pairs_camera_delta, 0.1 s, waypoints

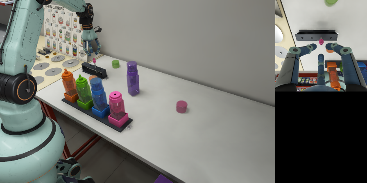R -280 -243 1217, 4 81 59, 41 52 -75, 30, tips 0 -23 146, 20 11 147, -20 11 147. Base. Camera 671, -5 -81 -59

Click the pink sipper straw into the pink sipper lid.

position x=+1 y=+20 z=+16 rotation rx=-0.8 ry=+0.1 rz=-0.2 grip=+1 thumb thumb_x=+0 thumb_y=+0 thumb_z=+0 index index_x=+0 index_y=+0 index_z=+0 middle middle_x=+0 middle_y=+0 middle_z=+0 | base forward=+0 left=+0 turn_left=+0.0
